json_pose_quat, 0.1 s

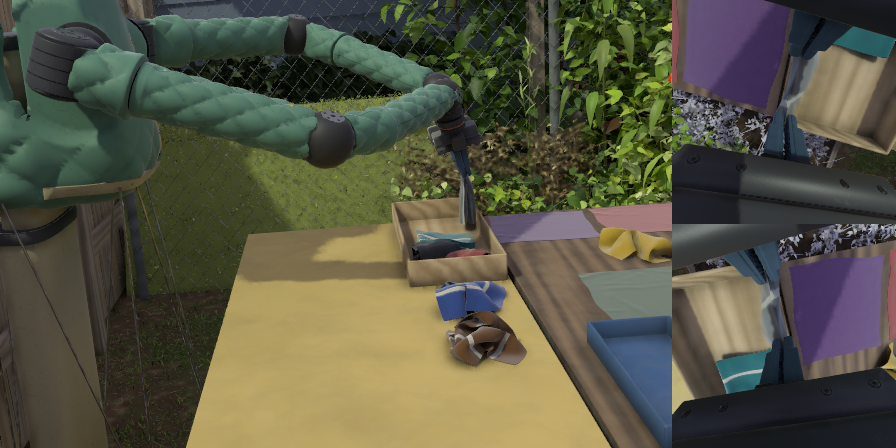R 913 235 160, 23 17 -96, 97 5 24, 2. L 909 322 157, 24 -15 -96, -97 -4 -24, 4. Base. Camera 716 -2038 679, -6 96 -27, 100 4 -8
{"right": {"position": [0.913, 0.235, 0.160], "rotation": [0.026, 0.674, 0.724, 0.142], "gripper": 0.002}, "left": {"position": [0.909, 0.322, 0.157], "rotation": [0.033, -0.709, 0.691, -0.139], "gripper": 0.004}, "base": [0.000, 0.000, 0.000]}

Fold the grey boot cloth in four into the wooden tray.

{"right": {"position": [0.918, 0.235, 0.154], "rotation": [0.032, 0.676, 0.721, 0.150], "gripper": 0.000}, "left": {"position": [0.914, 0.321, 0.152], "rotation": [0.041, -0.708, 0.690, -0.145], "gripper": 0.000}, "base": [0.000, 0.000, -0.001]}
